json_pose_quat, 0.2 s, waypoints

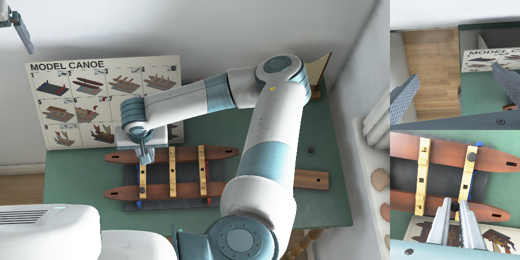R 469 -98 125, -1 0 -100, 9 100 0, 15. L 712 218 359, 0 0 -100, 0 -100 0, 128. Base. Camera -23 -158 1362, 41 -6 -91, -15 -99 0
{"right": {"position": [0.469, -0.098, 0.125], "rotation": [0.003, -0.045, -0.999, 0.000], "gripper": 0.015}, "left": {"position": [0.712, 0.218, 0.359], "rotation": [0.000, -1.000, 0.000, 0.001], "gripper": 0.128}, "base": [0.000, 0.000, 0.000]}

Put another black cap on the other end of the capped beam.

{"right": {"position": [0.490, -0.085, 0.127], "rotation": [0.001, -0.046, -0.999, -0.002], "gripper": 0.000}}
